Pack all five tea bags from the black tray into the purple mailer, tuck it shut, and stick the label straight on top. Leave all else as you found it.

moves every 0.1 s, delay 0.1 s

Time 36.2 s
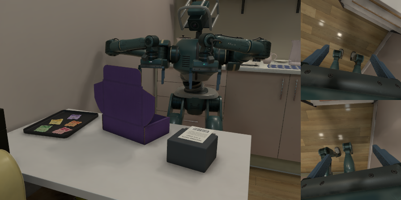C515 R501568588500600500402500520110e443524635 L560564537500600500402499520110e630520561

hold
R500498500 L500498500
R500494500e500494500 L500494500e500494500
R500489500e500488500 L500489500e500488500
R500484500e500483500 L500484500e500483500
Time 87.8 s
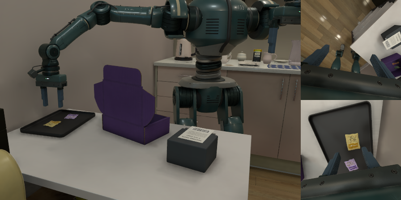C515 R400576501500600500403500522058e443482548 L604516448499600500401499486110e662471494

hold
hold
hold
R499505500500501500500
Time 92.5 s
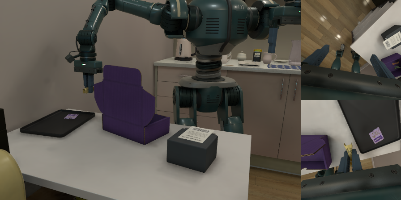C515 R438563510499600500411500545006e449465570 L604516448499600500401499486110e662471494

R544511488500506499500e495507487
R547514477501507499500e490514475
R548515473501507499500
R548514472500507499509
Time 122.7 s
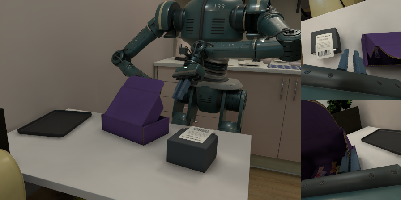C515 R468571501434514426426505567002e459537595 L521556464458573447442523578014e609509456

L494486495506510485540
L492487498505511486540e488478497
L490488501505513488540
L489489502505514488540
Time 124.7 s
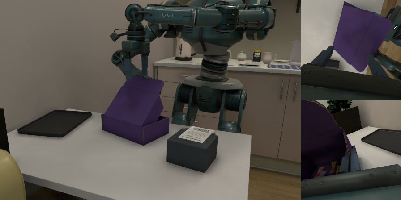C515 R468571501434514426426505567002e460537595 L485542482503600503556496583089e558490478

L493513517501505500500
L501513512499502502500e503504495
L505514509497500502500
L505515507497500502500
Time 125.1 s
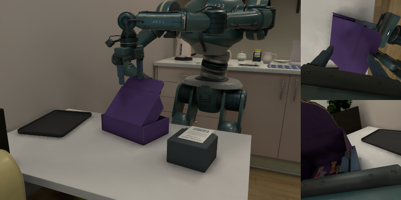C515 R468571501434513426426505567002e460537595 L481548489504600505563493577089e553492484

L504518506497500503500
L504520504
L503520502498499502500
L501521501498499502500
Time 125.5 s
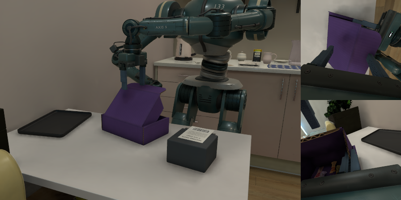C515 R468572501434513426426505567002e460537595 L482554492501600502564498577088e556495481

L500521500498500502500
L499521499498500501500
L499520496497500501500
R499499500 L498517496
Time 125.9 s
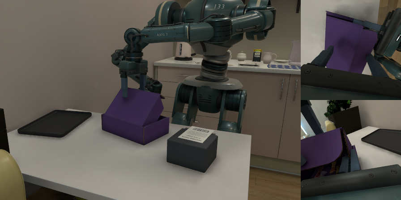C515 R468572501434513426426505567002e460537595 L482562492499600500563501577089e557499481

L498513496498500501500
L498507497
L499503498
hold
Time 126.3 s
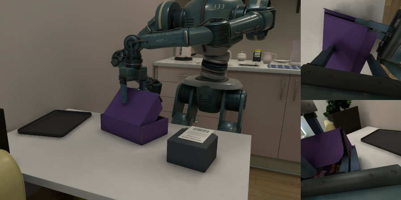C515 R468571501433514427426504568002e459537595 L482567491498600498564503577089e556502482

hold
R502500501499499500511
hold
R501501501
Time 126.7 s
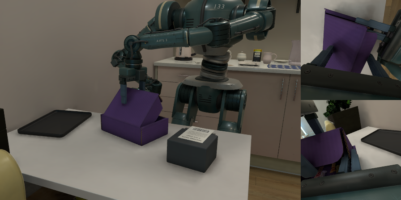C515 R468571501434514426426504567009e459537595 L482567491498600497564503577089e556502482

hold
R500501500
R504499503500501500500
R508498508
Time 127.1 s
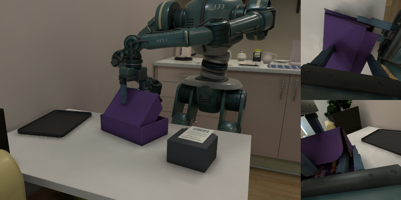C515 R468571501434513426426505567013e459537596 L482567491498600497563504577089e556502482

R512496514500501499500
R514494519501501498500e500499507
R507493520502500495500
R496493519503497492500
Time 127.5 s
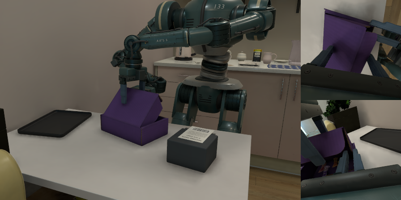C515 R474569508433516427427506568013e460538598 L482567491498600497563504577089e556502482

R485492516504494488500
R479492513505492485495
R477494505505492484500
R478497497505492484497
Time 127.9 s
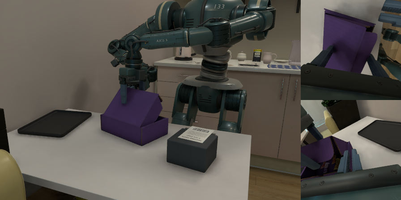C515 R467566514445532423423516562007e453524608 L482567491498600497563504577089e556502482

R480499489505492484500
R482501484505492484500
R482501480505492484500
R482500480505492484500
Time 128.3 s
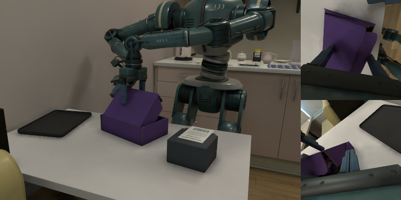C515 R459566509464549421422530554001e448510614 L482567491498600497563504577089e556502482

R483500480505491484500
R485500480505491484500
R488501481504492485500e493488485
R491502482503494486500e492486481
